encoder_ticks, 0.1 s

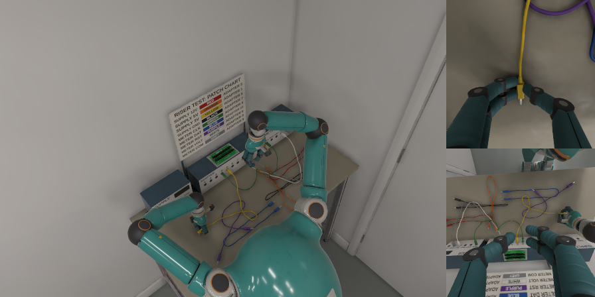R joints 147 76 -67 106 132 -115 -15, 348 -186 1228, 7 1 -100, 0 100 1, 17, tips 0 -17 145, 12 16 147, -12 16 147. L joints 128 52 -106 114 102 -65 78, 427 82 866, -1 3 -100, -100 7 1, 5, tips 0 11 144, 12 -12 145, -12 -11 146. Torso joints 412. Base. Camera -342 419 2305, 56 -37 -74, -62 -78 -8
3724,2915,1282,3251,3550,744,1873,17,0,-17,145,12,16,147,-12,16,147,3506,2641,847,3347,3209,1308,2938,5,0,11,144,12,-12,145,-12,-11,146,412,0,0,2048

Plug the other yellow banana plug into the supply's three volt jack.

3724,2914,1282,3250,3550,743,1873,17,0,-17,145,12,16,146,-12,16,147,3507,2640,847,3347,3212,1305,2937,0,0,-13,130,12,7,136,-12,9,136,412,0,0,2048
